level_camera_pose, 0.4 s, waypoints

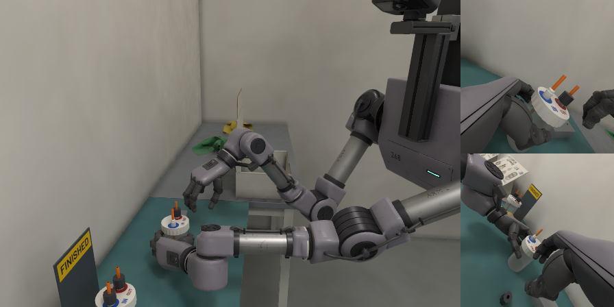R -79 463 856, -21 98 -6, -81 -21 -54, 44, tips 15 17 124, 23 76 125, 5 76 125, -11 40 66, -27 37 60. L -146 521 794, 0 27 96, 100 0 0, 56, tips 15 -13 124, 24 -83 125, 5 -85 125, -14 -84 121, -34 -77 109. Base. Camera 594, 0 33 94, 100 0 0
R480616464479598494419479446044t500500500i500500500m500500500r500500500l500500500 L463630448500527596600500500056t500500500i500500500m500500500r500500500l500500500 B500500500

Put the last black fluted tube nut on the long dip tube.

R482636467500600500427500431044r500500499 L464631448501527596600499500041t507442473i498534492m499522495r498509499
